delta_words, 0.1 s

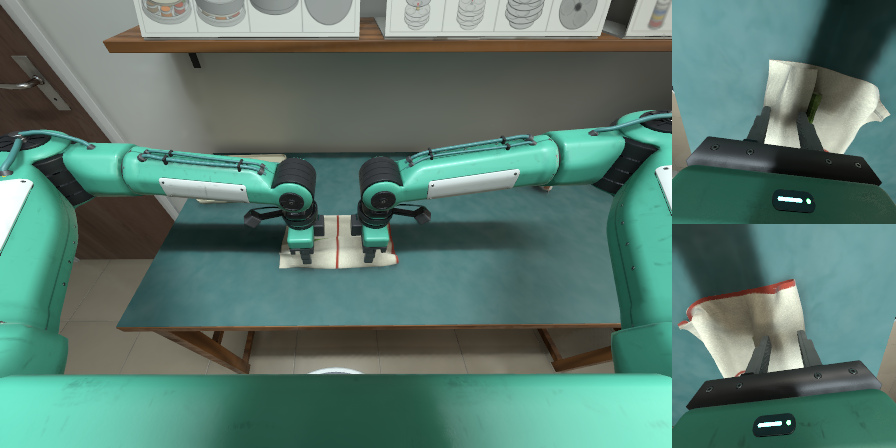R 76 478 318, 0 100 2, 2 2 -100, 39. L -68 478 315, 1 100 2, -3 -2 100, 39. Base. Head 0 50. Camera 1287, 0 77 64, 100 0 0

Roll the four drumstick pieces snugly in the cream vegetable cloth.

R down 3 away 2 tipnear 1 open 3 L left 1 down 5 away 3 tipnear 1 tipleft 1 open 3 B500500500 E500499
